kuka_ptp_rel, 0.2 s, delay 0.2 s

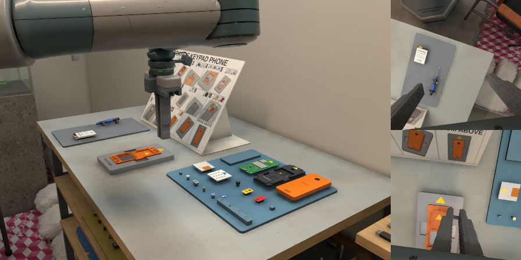R joints 96 53 -104 113 -90 80 -91, 551 -291 80, 0 0 -100, -48 -88 0, 11. L joints 110 34 -97 97 107 -92 62, 612 167 259, 0 0 -100, 0 100 0, 128. Torso joints 710. Base. Camera -183 -810 402, 82 47 -33, 50 -87 0

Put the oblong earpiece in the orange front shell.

R: PTP_REL {A1 -1.30, A2 -0.50, A3 -0.27, A4 -0.38, A5 -1.26, A6 -0.85, A7 0.14}
R: GRIP(8.9)
L: PTP_REL {A1 0.01, A2 0.05, A3 0.00, A4 0.07, A5 0.00, A6 0.01, A7 0.02}
